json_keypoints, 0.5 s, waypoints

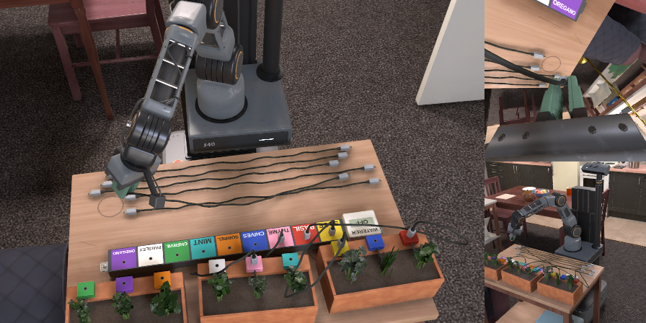R 499 -245 930, 0 -42 -91, 60 -72 33, 12. Base. Camera 1196 -68 1886, -61 7 -79, 11 99 0
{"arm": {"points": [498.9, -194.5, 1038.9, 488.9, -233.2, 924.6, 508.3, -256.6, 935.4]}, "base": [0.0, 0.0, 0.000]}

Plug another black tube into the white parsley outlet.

{"arm": {"points": [507.0, -183.4, 1069.0, 526.9, -202.5, 951.8, 532.8, -220.8, 957.5]}}
